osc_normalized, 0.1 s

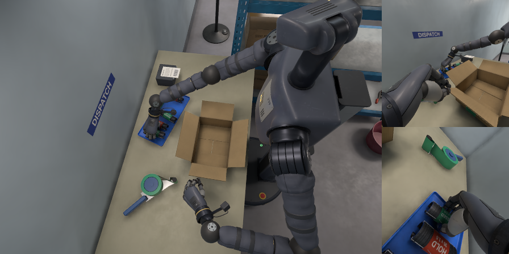R 631 -16 28, 10 -2 -100, 21 98 0, 32, tips 15 19 124, 21 65 125, 4 66 125, -13 65 121, -27 63 109. L 353 266 212, -5 -67 -74, -82 46 -35, 0, tips 15 -41 124, 21 -51 126, 4 -49 124, -12 -51 122, -28 -53 110. Base. Camera 303 437 1164, 11 -41 -91, -99 -11 -7

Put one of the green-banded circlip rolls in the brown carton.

[0.001, 0.001, 0.009, 0.000, 0.000, 0.000, 0.67, 0.001, 0.009, -0.004, 0.001, -0.012, -0.003, 0.003, -0.011, -0.001, 0.003, -0.008, -0.004, -0.004, -0.007, 0.000, 0.000, 0.000, 0.000, 0.000, 0.000, 0.000, 1.00, 0.000, 0.000, 0.000, 0.000, 0.000, 0.000, 0.000, 0.000, 0.000, 0.000, 0.000, 0.000, 0.000, 0.000, 0.000, 0.000, 0.000, 0.000]
